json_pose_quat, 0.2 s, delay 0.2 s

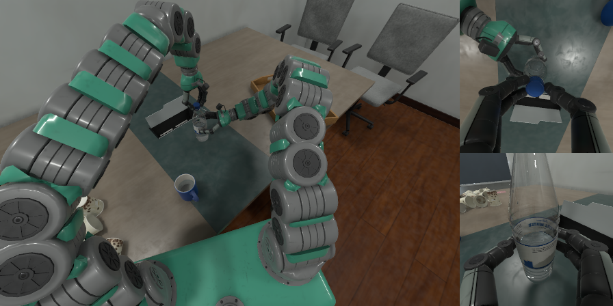R 649 -66 838, 9 96 -26, 100 -10 0, 54, tips 0 -36 145, 12 35 146, -12 35 146. L 646 -61 970, 1 0 -100, -53 85 0, 23, tips 0 20 145, 12 -18 147, -12 -21 146. Camera 19 -21 1481, 55 -17 -82, -29 -96 0
{"right": {"position": [0.649, -0.066, 0.838], "rotation": [0.407, -0.587, -0.535, -0.450], "gripper": 0.054, "thumb": [0.000, -0.036, 0.145], "index": [0.012, 0.035, 0.146], "middle": [-0.012, 0.035, 0.146]}, "left": {"position": [0.646, -0.061, 0.970], "rotation": [0.002, -0.274, 0.962, -0.001], "gripper": 0.023, "thumb": [0.000, 0.020, 0.145], "index": [0.012, -0.018, 0.147], "middle": [-0.012, -0.021, 0.146]}}

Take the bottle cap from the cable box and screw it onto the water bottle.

{"right": {"position": [0.649, -0.066, 0.837], "rotation": [0.408, -0.588, -0.535, -0.450], "gripper": 0.039, "thumb": [0.000, -0.010, 0.137], "index": [0.012, 0.014, 0.141], "middle": [-0.012, 0.014, 0.141]}, "left": {"position": [0.646, -0.059, 0.968], "rotation": [0.000, 0.050, 0.999, -0.001], "gripper": 0.008, "thumb": [0.000, 0.012, 0.143], "index": [0.012, -0.013, 0.145], "middle": [-0.012, -0.013, 0.144]}}
